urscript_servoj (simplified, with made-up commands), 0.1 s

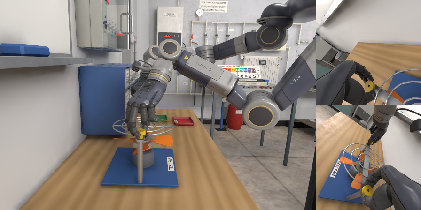R joints 36 75 -86 67 102 -62 -50, 572 -113 166, 0 0 -100, 29 96 0, 19, tips 15 31 123, 24 64 125, 6 66 125, -10 42 56, -22 42 50. L joints -33 44 18 74 -49 -99 61, 573 123 166, 1 0 -100, -54 -84 -1, 20, tips 15 -29 124, 24 -63 125, 6 -65 126, -10 -42 56, -22 -42 51. Torso joints 536. Base. Camera 522 693 359, 1 -98 -21, -100 -1 2
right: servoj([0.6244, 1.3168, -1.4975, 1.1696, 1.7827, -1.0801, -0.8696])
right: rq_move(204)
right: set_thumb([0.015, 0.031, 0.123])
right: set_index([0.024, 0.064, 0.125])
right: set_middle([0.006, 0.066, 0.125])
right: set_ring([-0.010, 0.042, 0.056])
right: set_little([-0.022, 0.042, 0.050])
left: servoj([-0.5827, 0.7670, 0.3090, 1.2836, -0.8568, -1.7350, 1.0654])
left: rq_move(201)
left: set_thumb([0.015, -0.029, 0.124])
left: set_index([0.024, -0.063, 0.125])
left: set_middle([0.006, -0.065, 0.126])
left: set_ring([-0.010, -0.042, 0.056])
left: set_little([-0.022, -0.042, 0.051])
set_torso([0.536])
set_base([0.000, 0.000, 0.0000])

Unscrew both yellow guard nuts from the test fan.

right: servoj([0.4526, 1.3158, -1.3875, 0.8564, 1.8927, -1.4052, -1.4056])
right: rq_move(244)
right: set_thumb([0.016, 0.052, 0.116])
right: set_index([0.022, 0.052, 0.121])
right: set_middle([0.006, 0.055, 0.121])
left: servoj([-0.5784, 0.9351, 0.3636, 0.9955, -0.9846, -1.8938, 1.4878])
left: rq_move(241)
left: set_thumb([0.016, -0.040, 0.121])
left: set_index([0.023, -0.057, 0.123])
left: set_middle([0.006, -0.058, 0.123])
left: set_little([-0.021, -0.041, 0.051])
set_base([0.000, 0.000, 0.0001])
